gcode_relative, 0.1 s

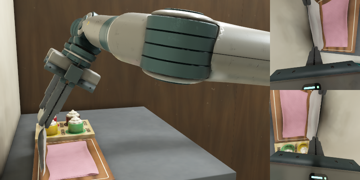R 832 123 158, 44 23 -87, 77 40 50, 2. L 748 283 159, 45 22 -87, -77 -39 -50, 2. Base. Camera 409 924 368, 17 -97 -18, -98 -18 1

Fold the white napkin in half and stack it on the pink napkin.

T1 G91 G1 X0.0 Y0.0 Z0.0 A0.0 B0.0 C0.0 S2.0
T2 G91 G1 X0.0 Y0.0 Z0.0 A0.0 B0.0 C0.0 S5.6
